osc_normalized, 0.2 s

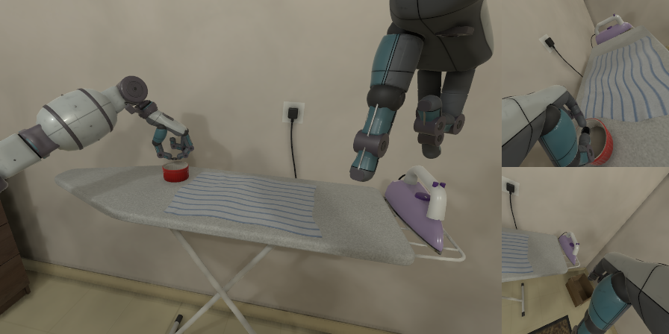R 641 48 1183, 0 0 -100, 100 0 0, 83, tips 21 -14 152, 22 126 154, 8 54 93. L 612 765 952, -1 -1 -100, -97 26 0, 6, tips 24 -38 133, 27 -74 136, 9 -56 81. Camera 352 -84 1267, 52 77 -37, 83 -55 4

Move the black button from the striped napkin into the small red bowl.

[0.000, 0.000, 0.000, 0.000, 0.000, 0.000, -0.40, 0.000, 0.000, 0.000, 0.000, 0.000, 0.000, 0.000, 0.000, 0.000, 0.010, 0.027, -0.105, 0.000, 0.000, 0.000, 1.00, 0.000, 0.000, 0.000, 0.000, 0.000, 0.000, 0.000, 0.000, 0.000]
